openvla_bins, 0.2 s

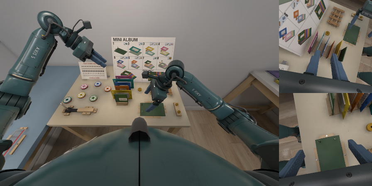R 42 38 486, -42 58 69, 0 -77 64, 104. L -180 -151 464, 60 41 69, 19 76 -62, 26. Base. Head 0 50. Camera 1294, 0 -64 -76

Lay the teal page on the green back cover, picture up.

128 128 128 128 128 128 241 147 122 143 125 125 155 61 128 128 128 128 128
